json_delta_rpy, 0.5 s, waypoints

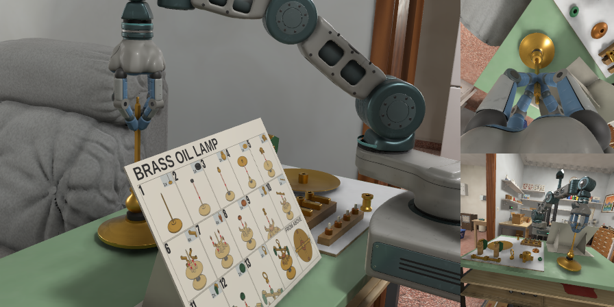R 623 226 250, 0 0 -100, -100 0 0, 1, tips 0 -11 156, 11 0 156, 0 9 157, -9 0 158. Base. Camera -136 1074 498, 52 -81 -26, -84 -55 4

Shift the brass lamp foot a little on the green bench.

{"arm": {"position": {"x": -0.1, "y": -0.4, "z": -1.1}, "rotation": {"roll": 0.1, "pitch": -0.2, "yaw": 0.0}, "grip": 0.00, "thumb": {"thumb_x": 0.0, "thumb_y": 22.8, "thumb_z": -15.8}, "index": {"index_x": -34.0, "index_y": 0.0, "index_z": -27.0}, "middle": {"middle_x": 0.0, "middle_y": -34.8, "middle_z": -28.9}, "ring": {"ring_x": 38.7, "ring_y": 0.0, "ring_z": -31.1}}}
